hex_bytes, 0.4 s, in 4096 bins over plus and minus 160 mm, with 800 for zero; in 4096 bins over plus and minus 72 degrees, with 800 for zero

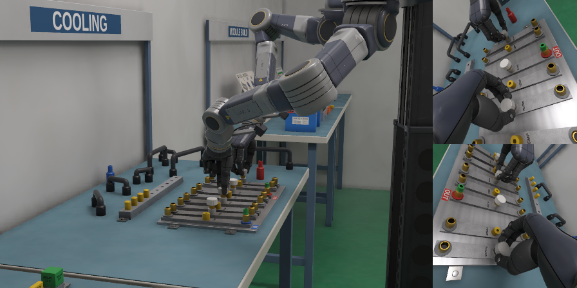R 82 386 1711, 0 100 0, -64 0 -77, 19, tips 15 30 124, 23 64 125, 6 64 125, -10 43 56, -22 41 51. L 20 384 1489, 0 100 -1, 4 -1 -100, 18, tips 16 -30 124, 24 -63 125, 6 -64 125, -10 -42 56, -22 -42 51. Base. Camera 440, 0 18 98, 100 0 0

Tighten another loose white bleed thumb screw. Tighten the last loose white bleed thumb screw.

7F4809808803803CDFF648008008008008008008008008008008008008008008008007FF8068017FFCEAF657FE7F07FA7FB80E7F9800808802800800800800800800800800800
